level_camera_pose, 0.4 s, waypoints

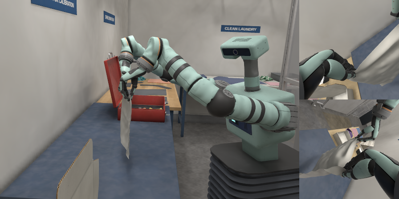R -111 215 1128, -25 97 -3, 11 0 -99, 0, tips 12 34 105, 18 45 106, 4 46 108. L -68 217 954, 0 100 0, 97 0 25, 0, tips 11 -35 105, 19 -39 105, 5 -41 107. Base. Camera 528, 1 23 97, 100 -4 0
R472554532475597497511500401000t500500500i500500500m500500500 L483554488500600500597500525000t500500500i500500500m500500500 B500500500

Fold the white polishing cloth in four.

R471556532455589490521500402000t502514495i499492497m499491496 L481556488500600500597500525001t504481492i497510495m499509495
